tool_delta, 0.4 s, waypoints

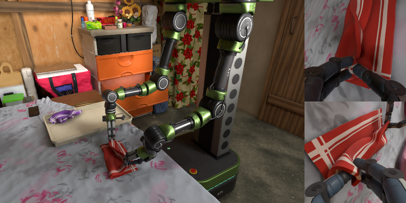R -227 662 972, 13 64 -75, 16 -76 -62, 0, tips 0 -5 145, 12 5 146, -12 6 146. L -117 681 793, -76 63 14, 63 67 40, 0, tips 0 5 144, 12 -11 146, -12 -12 147. Base. Camera 1192, 0 41 91, 100 0 0

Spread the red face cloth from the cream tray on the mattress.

R486510500502504461500t500528482i500478488m500478488 L500498500501500501500t500473483i500522489m500523489 B500500500
